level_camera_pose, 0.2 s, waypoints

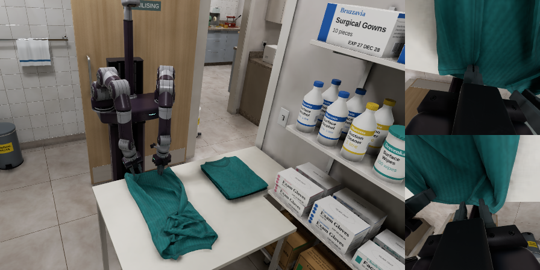R -269 969 1262, 17 95 26, -84 28 -47, 30. L -143 993 1308, -7 100 4, -82 -4 -58, 2. Base. Camera 1815, 5 48 87, 99 -10 0
R433742565517595526416528453030 L464748577493600504418496442002 B500500500

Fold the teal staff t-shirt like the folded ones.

R433743565515596523414524454030 L464748577489599503418493443000
